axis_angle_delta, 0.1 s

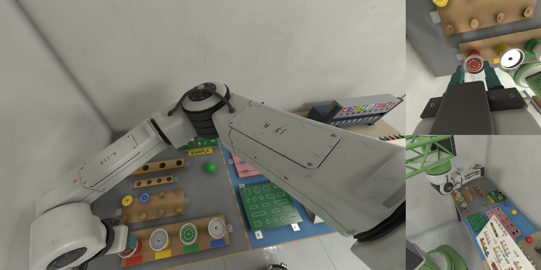R 651 326 103, 0 0 -100, -41 -91 0, 47. Base. Camera 506 153 617, 53 -35 -77, -55 -83 0

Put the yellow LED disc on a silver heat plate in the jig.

position: 3.5 -0.4 0.3; rotation: -0.02 -0.15 -0.99 0.1
